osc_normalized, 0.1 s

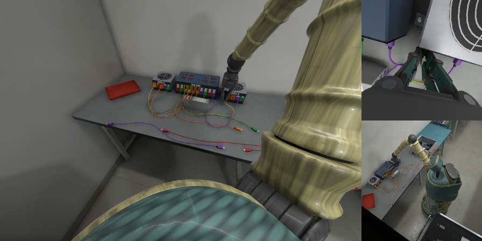R 577 -591 56, -1 1 -100, -68 -73 0, 12. Base. Head -27 46. Camera 122 -37 526, 61 -31 -72, -45 -89 0

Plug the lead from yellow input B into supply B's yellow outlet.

[0.000, 0.000, 0.000, 0.000, 0.000, 0.000, 0.49, 0.000, 0.000, 0.000, 0.000, 0.000]
